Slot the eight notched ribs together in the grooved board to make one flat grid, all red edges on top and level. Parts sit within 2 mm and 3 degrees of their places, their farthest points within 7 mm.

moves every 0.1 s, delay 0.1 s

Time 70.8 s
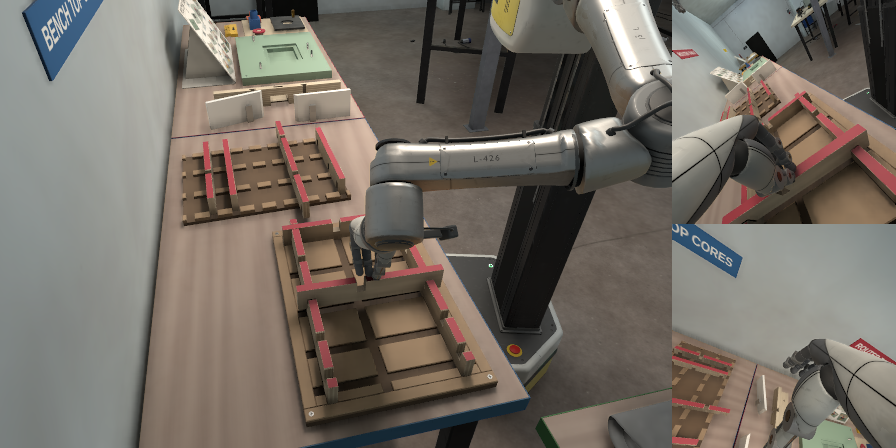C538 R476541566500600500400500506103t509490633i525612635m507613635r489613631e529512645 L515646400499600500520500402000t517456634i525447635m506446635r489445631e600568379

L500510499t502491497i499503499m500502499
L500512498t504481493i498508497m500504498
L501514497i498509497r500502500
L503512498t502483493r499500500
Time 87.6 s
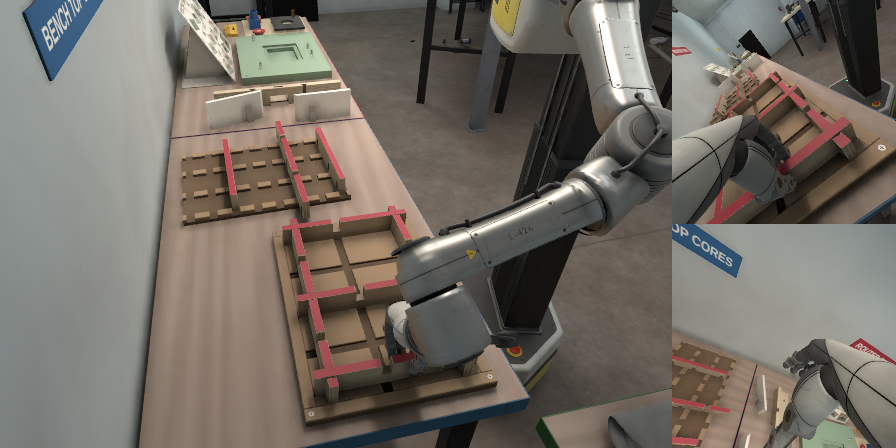C538 R476541566500600500400500506103t509490633i525612635m507613635r489613631e529512645 L527657361497600497518498402010t516464634i525438635m506438635r489439631e597578383

Lt501478492
L501503501t502473490i497514495m500506498r499503499
L501505501t502472489
L501506501t502472488i497515494r500504498
L501508501t502472489
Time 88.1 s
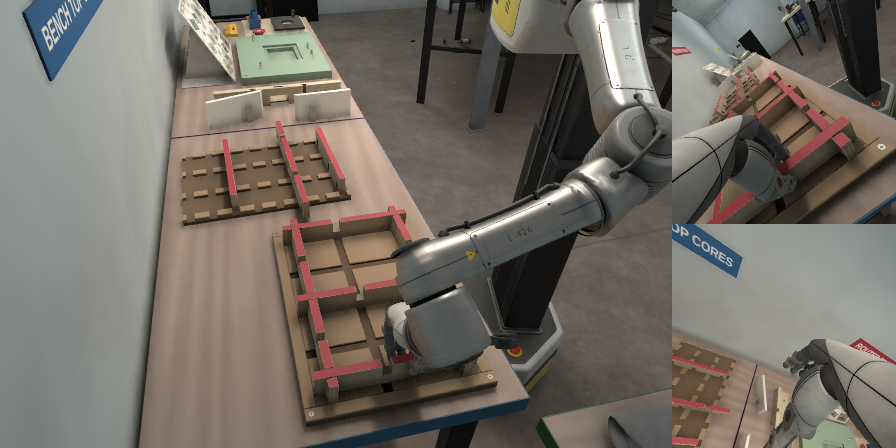C538 R476541566500600500400500506103t509490633i525612635m507613635r489613631e529512645 L527658361497600497518498402009t516463634i524438635m506438635r488439631e597579383

L501509502t502472489
L501509502t502472489r500502499
Lt502472488i499514494
Lt502472488
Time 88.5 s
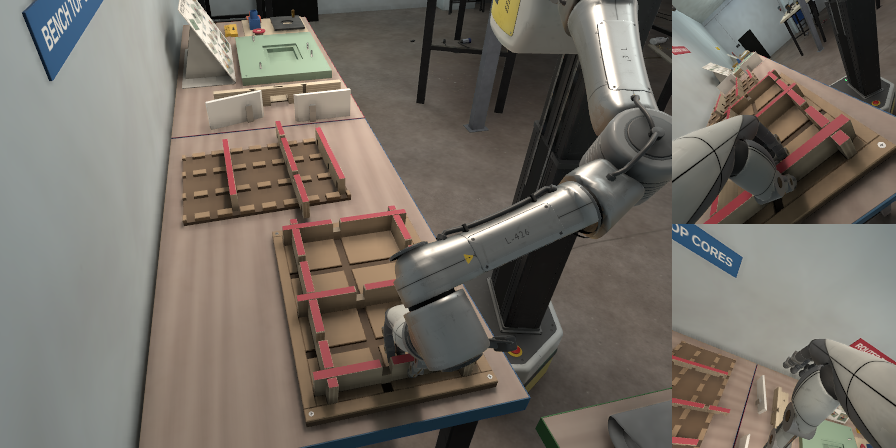C538 R476541566500600500400500506103t509490633i525612635m507613635r489613631e529512645 L527659361497600497518498402009t516464634i524438635m506438635r489439630e596580384

Lt501472489
Lt501472489
Lt501472489
Lt501472489
Lt501472489
Lt500484495i499508498m500504499r500501500
Lt500499500i500501500m500501500r500501500
Lt500501500i500499500m500499500r500499500
L501501501
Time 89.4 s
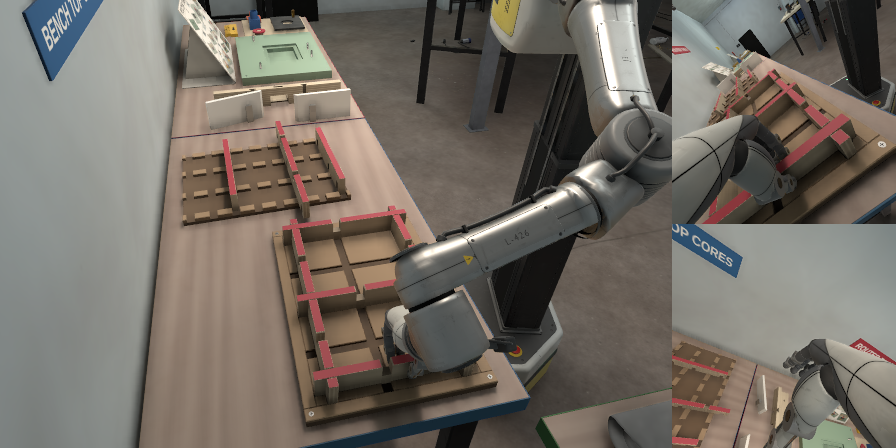C538 R476541566500600500400500506103t509490633i525612635m507613635r489613631e529512645 L527660361497600497518498402011t516465634i525437635m506438635r489438631e596580384

L501494501t500500499i500499499m500499499r500498500
L502486501i500499500m500499500
L502480502t499504500i500496500m500495500r500496500e503487494
L502478501t499506500i500493500m500492500r500492500
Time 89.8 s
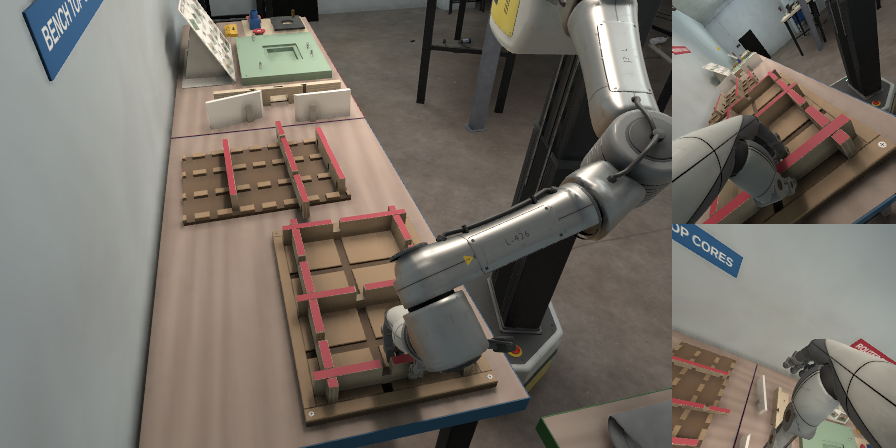C538 R476541566500600500400500506103t509490633i525612635m507613635r489613631e529512645 L527658361497600497518498402014t516466634i525436635m506436635r489437631e597579383

L500478502i500494500
L500480504500499500500t500502500r500495501
L497483509500497500500
L495490518500495500500t500499500
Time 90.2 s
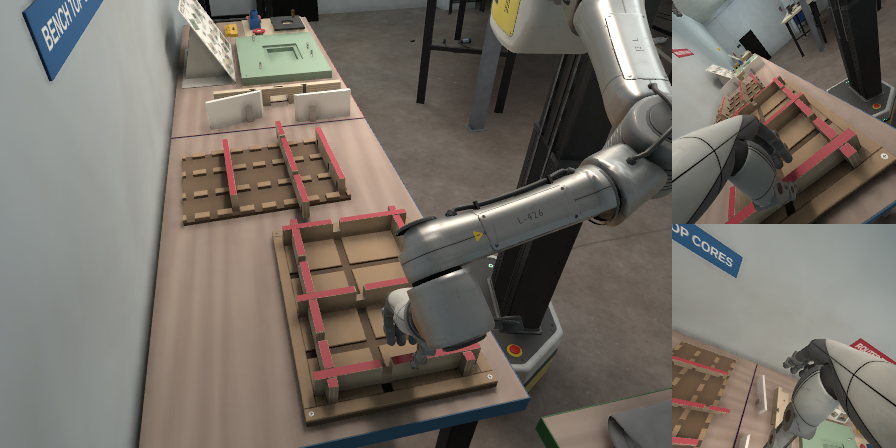C538 R476541566500600500400500506103t509490633i525612635m507613635r489613631e529512645 L527650362497600497518497402026t515472634i525429635m506429635r489429631e600573381

L491495528500492500500i500499500
L487498539501488500500
L482499551501485500500
L478499561501482500500
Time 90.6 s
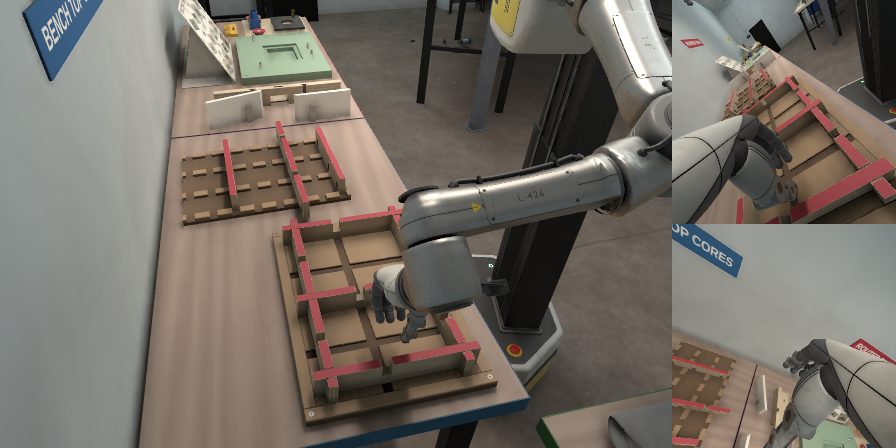C538 R476541566500600500400500506103t509490633i525612635m507613635r489613631e529512645 L523647373498600496530497405026t515471634i525428635m506428635r489428632e605573381

L476499567501480501500
L474499570501479501500
L474499571501478501500
L473499572501478501500
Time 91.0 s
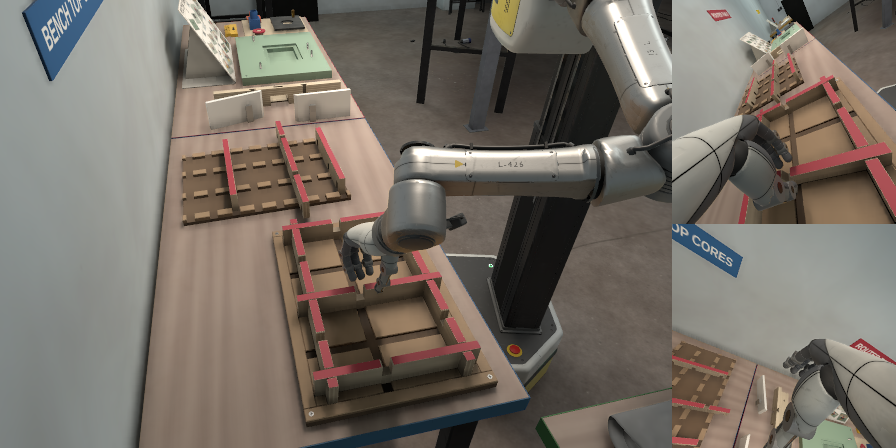C538 R476541566500600500400500506103t509490633i525612635m507613635r489613631e529512645 L512647400500600496556497417026t515471634i525428635m506428635r489428632e609577383

L473499573501478502500e485543522
L473499572501478502500e481555533
L473498572501478501500e475561544
L473498572501478501500e468561553
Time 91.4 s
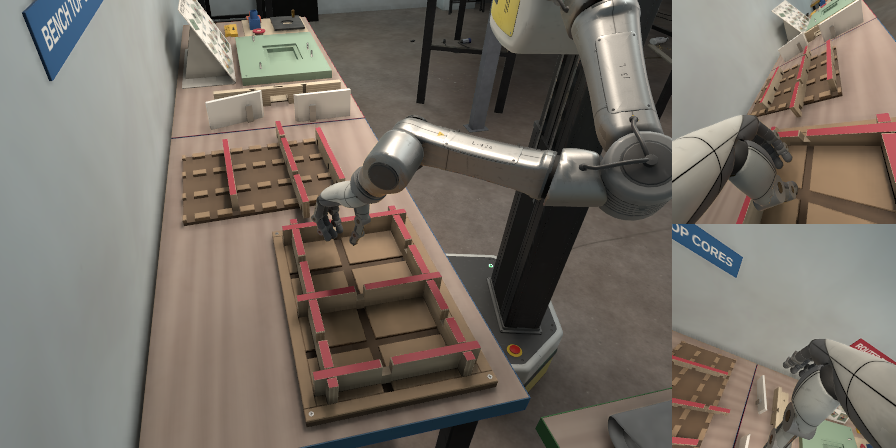C538 R476541566500600500400500506103t509490633i525612635m507613635r489613631e529512645 L501647430501600497579498439026t515471634i525428635m506428635r489428632e604593391

L473499573500478501500e464557561
L473499573500479501500e460550567
L473499572500479501500
L473499572500478501500
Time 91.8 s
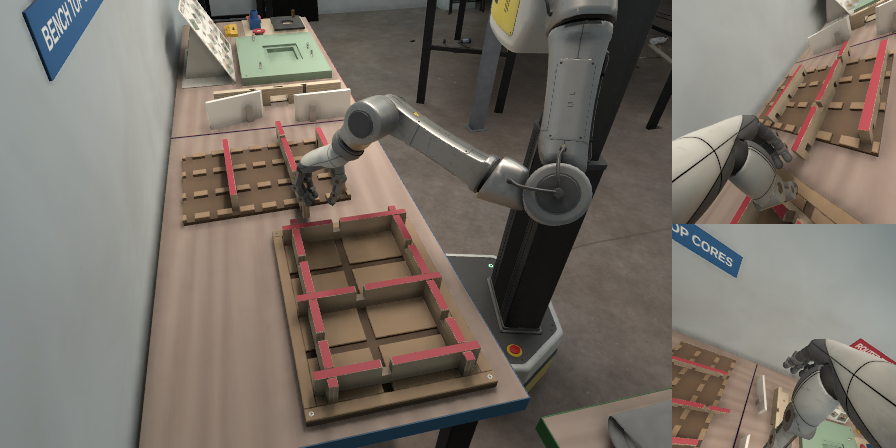C538 R476541566500600500400500506103t509490633i525612635m507613635r489613631e529512645 L489647461501600499595498468026t515471634i525428635m506428635r489428632e589617416

L474499571500479501500
L475500569500480501500
L477500563500481501500
L481500554499484501500e465497544
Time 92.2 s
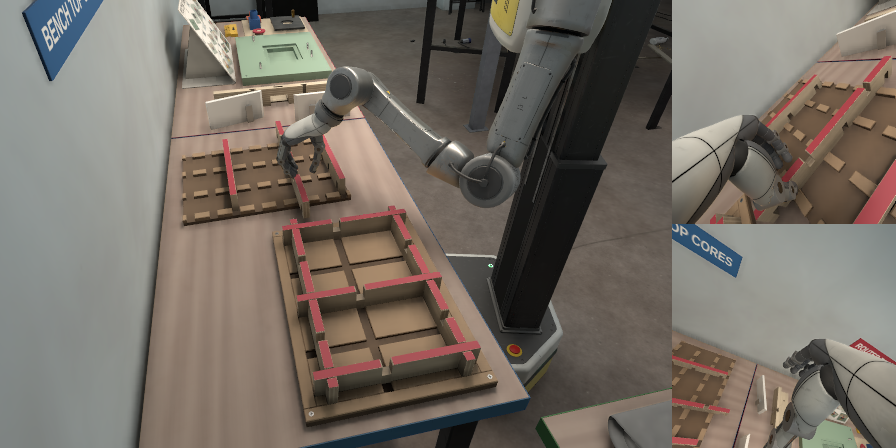C538 R476541566500600500400500506103t509490633i525612635m507613635r489613631e529512645 L478647491501600500600499499026t515471634i525428635m506428635r489428632e573628448

L486501543499488501500e464489519
L490502529500491501500e470488507
L494502517501494500500e479491503
L497501508e486493499
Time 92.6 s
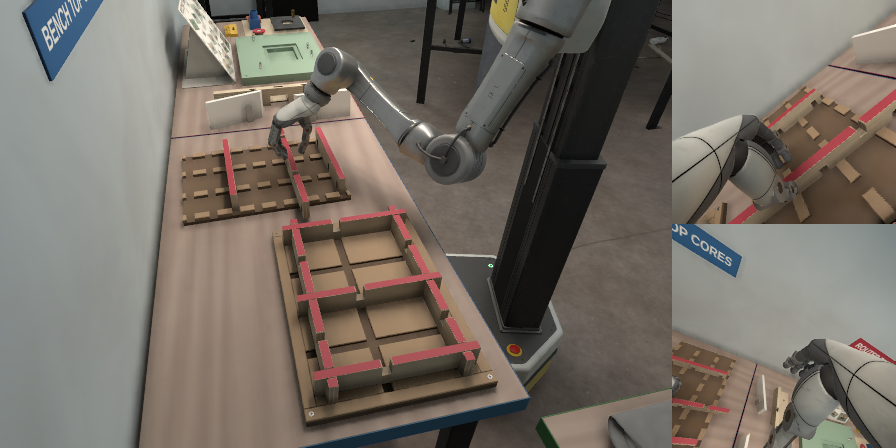C538 R476541567500600500400500506103t509490633i525612635m507613635r489613631e529512645 L470648510500600499598500519026t515471634i525428635m506428635r489428632e560625460

L499500503500499500500e492495497
hold
hold
hold
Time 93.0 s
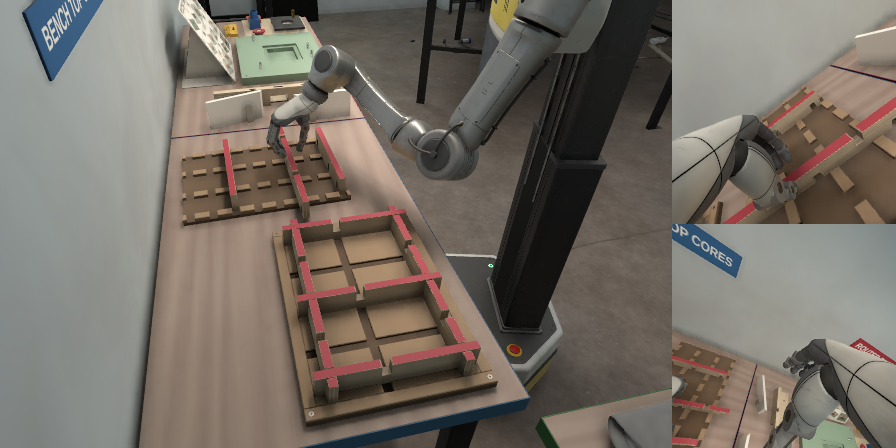C538 R476541567500600500400500506103t509490633i525612635m507613635r489613631e529512645 L469648513500600500598500522026t515471634i525428635m506428635r489428632e556623460

hold
hold
L501500498
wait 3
L500501499
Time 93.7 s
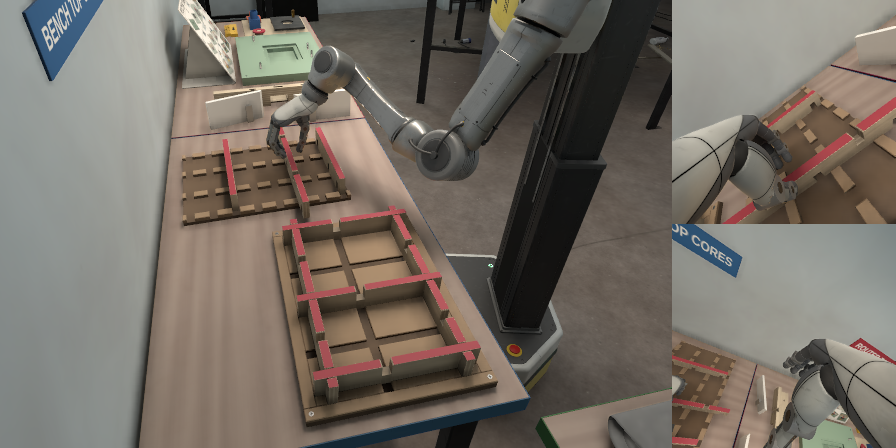C538 R476541567500600500400500506103t509490633i525612635m507613635r489613631e529512645 L469649512500600500598500522026t515471634i525428635m506428635r489428632e556623459

L500504498t500499500i500501500r500502500
L501509498t500499500i500499500m501499500r500503500
L501513499t500495499i499502500m501500500r500504500
L501514499t500499500i500501500r500502500
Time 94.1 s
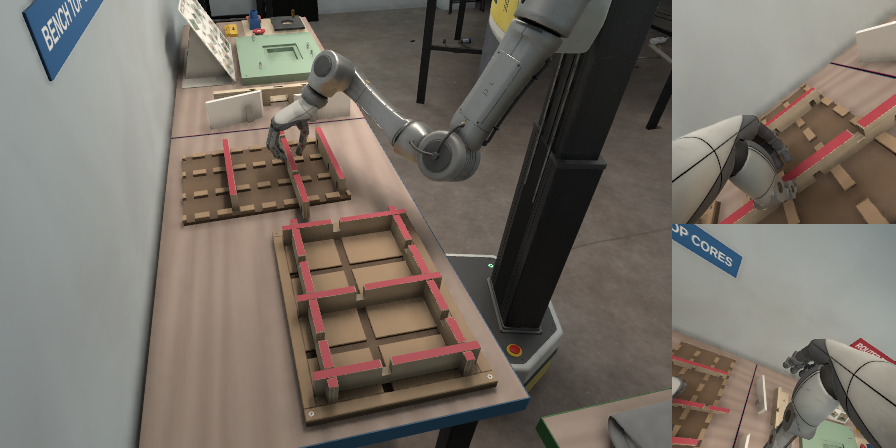C538 R476541567500600500400500506103t509490633i525612635m507613635r489613631e529512645 L469652512500600500598500522026t515470634i525428635m506428635r489430632e557624459

L501513499t500497500i500504500m500504500r500504500
L501510500t500498501i500504501m500504501r500506500
L501506500i500504500m500504500
L501502500t501497500i500505500m500505500r500506500
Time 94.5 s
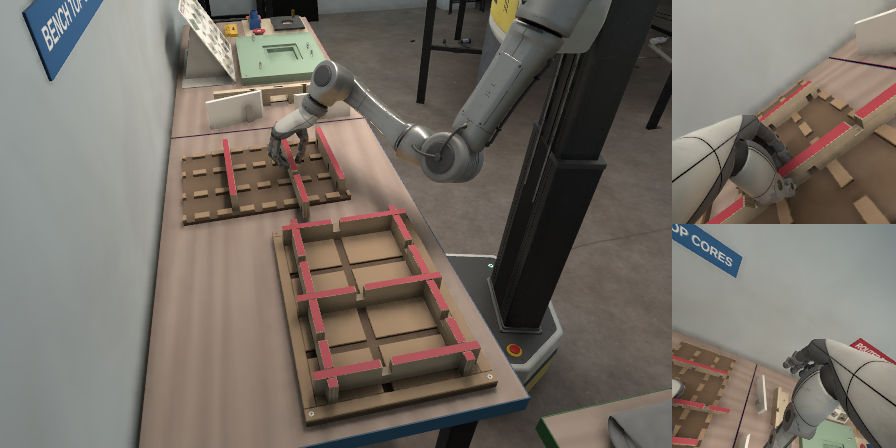C538 R476541567500600500400500506103t509490633i525612635m507613635r489613631e529512645 L469657512500600500598500522019t516467634i525432636m507431635r489436632e558625459

Lt501495500i500506500m500505500r500501500
L502500499i500505500m500505500
Lt500501500i500502500m500505500
Lt500496499i500504499m500501500r500502499
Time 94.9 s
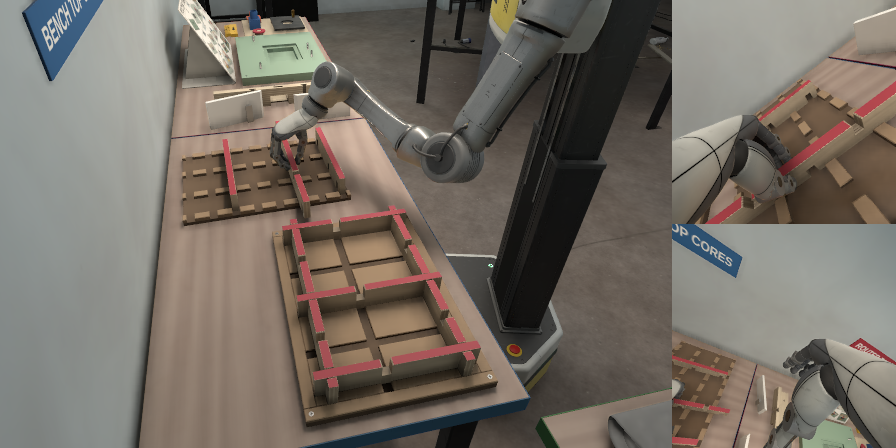C538 R476541567500600500400500506103t509490633i525612635m507613635r489613631e529512645 L469657512500600500598500522012t516465635i525436636m507436635r489437632e559625459

L501500500t501487496i499508497m499502498r500503499
Lt502478493i498512496m499504498r500503499
Lt503475491i498514495m499506497r500504499
Lt503476491
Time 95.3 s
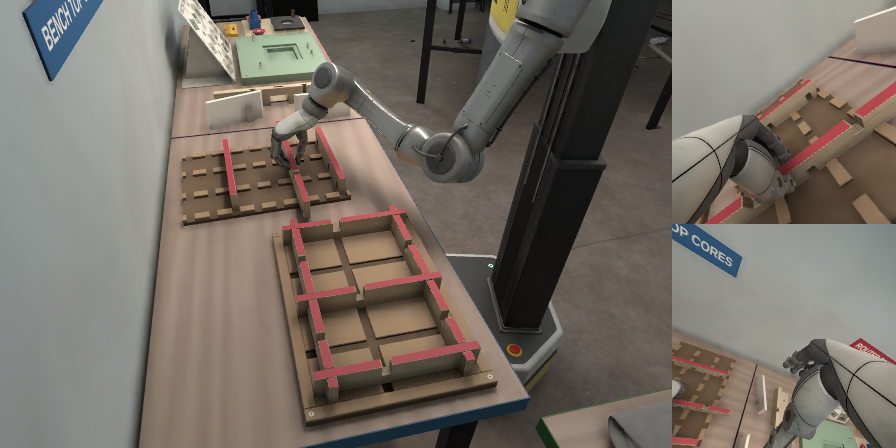C538 R476541567500600500400500506103t509490633i525612635m507613635r489613631e529512645 L469657512500600500598500522010t516464634i525437636m506437635r489438632e559625459

Lt502476491r500504498
L501497500t502477491i497514494r500505498
L501493500t502477491r500504498
L501484499t502477491
L501473499t502477492
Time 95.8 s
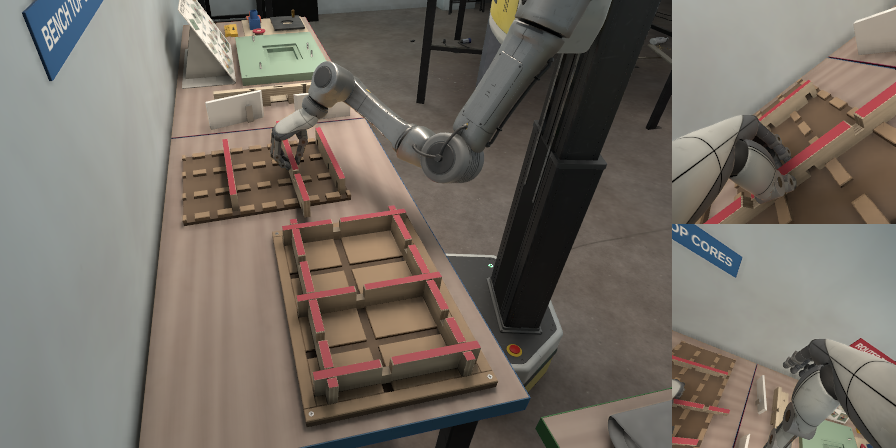C538 R476541567500600500400500506103t509490633i525612635m507613635r489613631e529512645 L469657512500600500598500522010t516463634i525438636m506437635r489438631e559625459

L501466500t502477492r500503499e487494499
L501463500t502477492
L501463497500502500500t502476492
L502464495500504500500t502476491
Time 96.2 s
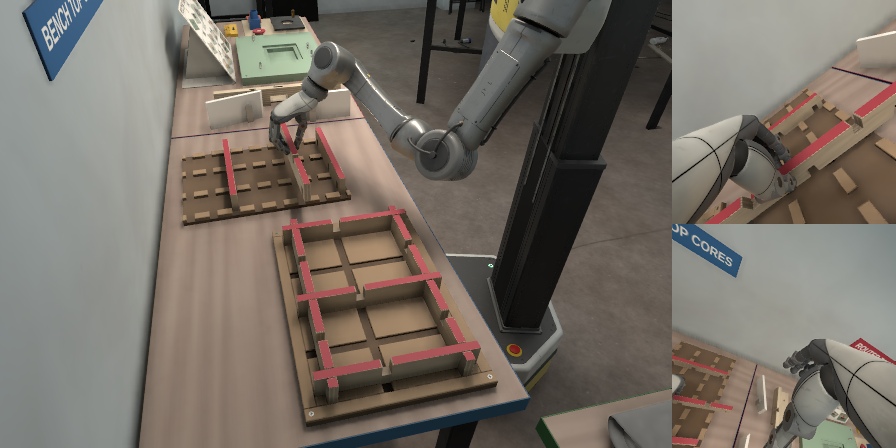C538 R476541567500600500400500506103t509490633i525612635m507613635r489613631e529512645 L469644512500600500598500522010t516463634i525438636m506437635r489438631e555623459

L504470490500509500500t502476491
L507479483500515500500t502477491
L511489473501522500500t502477491
L513495464501529500500t502477491e514489441
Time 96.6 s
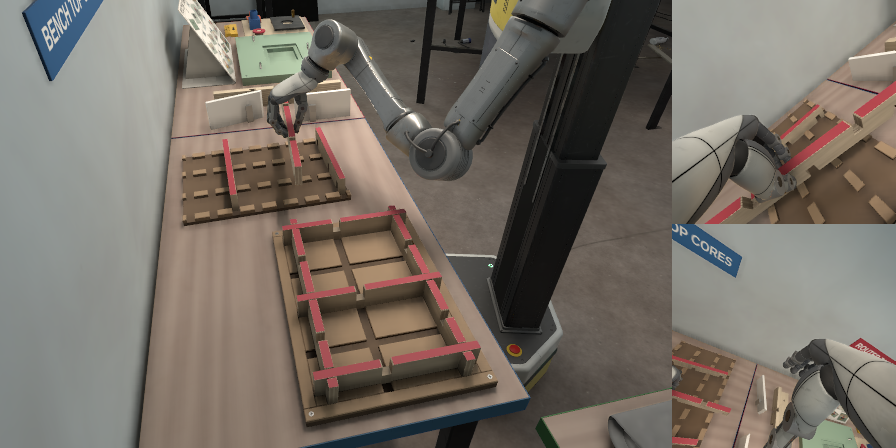C538 R476541567500600500400500506103t509490633i525612635m507613635r489613631e529512645 L471632508500600500600500508009t516463634i525437636m506437635r489438631e552621454

L516498457501536500500t502477492
L518499452501540500500t502477492
L519499449501543499500t501477492
L519499448501544499500t501477491
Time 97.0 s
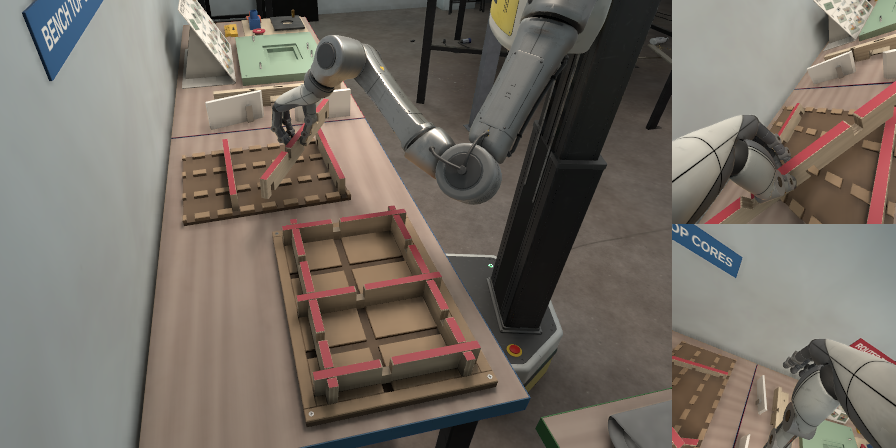C538 R476541566500600500400500506103t509490633i525612635m507613635r489613631e529512645 L476631493500600500594500466010t516463634i525437636m506437635r489438631e561614425

L519498448501544499500t501477491
L519498448501543499500t501477491e507449452
L518498449501543499500t501477491e502456466
L518498449501544499500t501477492e496463478
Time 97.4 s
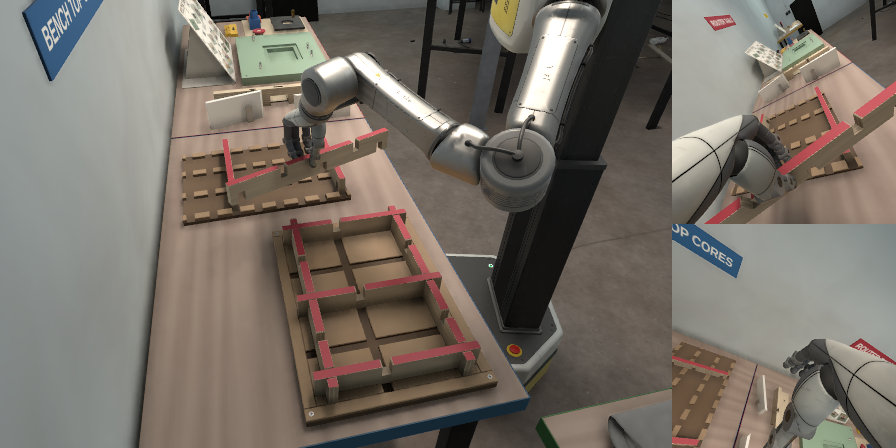C538 R476541566500600500400500506103t509490633i525612635m507613635r489613631e529512645 L485631469501600500548499412009t516463634i525437636m506437635r489438631e567592398

L518497449500544499500t501477492m501505498
L519498449500544499500t501477491
L519498450500544499500t501477491m500505498
L519498450500544498500t501477491
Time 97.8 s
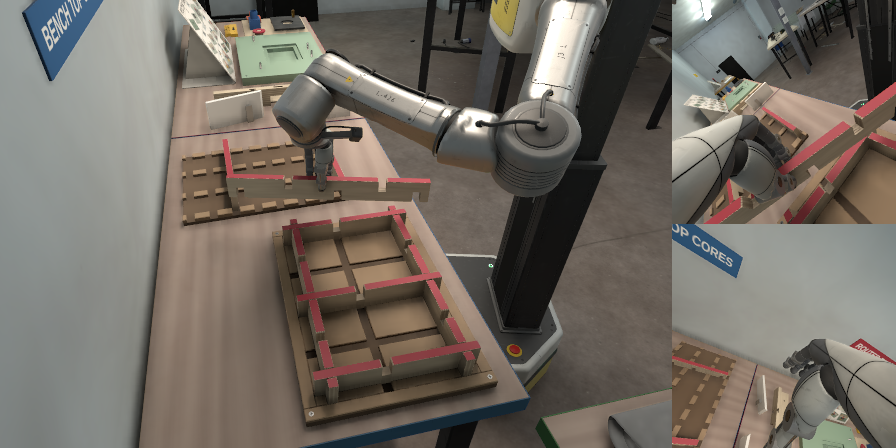C538 R476541566500600500400500506103t509490633i525612635m507613635r489613631e529512645 L492631447500600500484500401010t516463634i525437636m507437635r489438631e566579391

L519498450499544498500t501477491
L519498450498544499500t501477492e485471495
L519499452498541499500t501477492e485460492
L517498455498538499500t501477492e488459493
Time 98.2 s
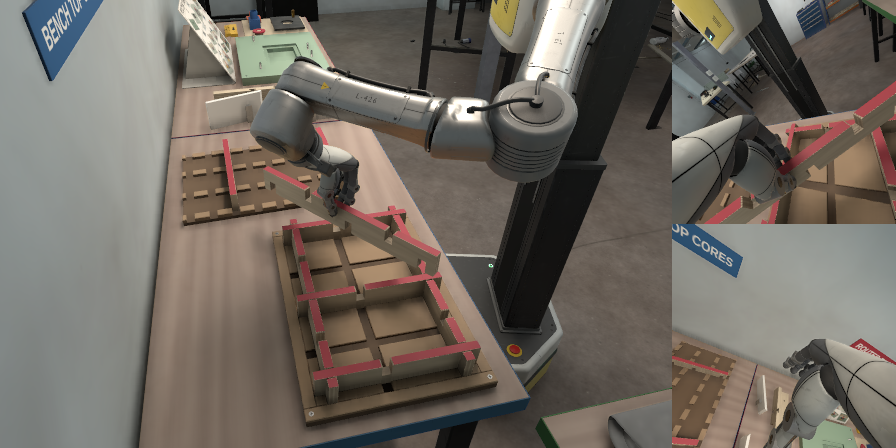C538 R476541566500600500400500506103t509490633i525612635m507613635r489613631e529512645 L500631425500600500427500432010t516463634i525437636m506437635r489438631e561569389

L515501462498533499500t501477491e490467496
L513506470499526499500t501477491e494479498
L510510478499518499500t501477491e496492500
L506512486499511500500t501477492e497504502
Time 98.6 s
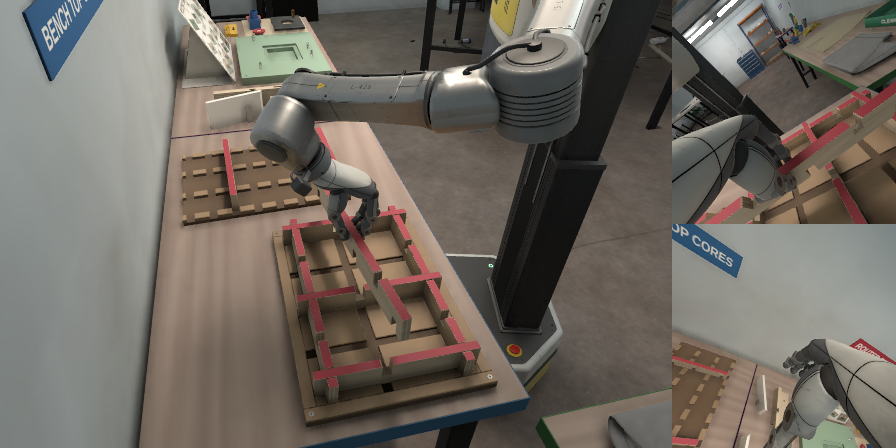C538 R476541566500600500400500506103t509490633i525612635m507613635r489613631e529512645 L506633409500600499404500474010t516463634i525437636m506437635r489438631e559555386

L503513493499506500500t501477492e498509503
L503514498t501477492
L502511501t501477491
L501506501t501477491
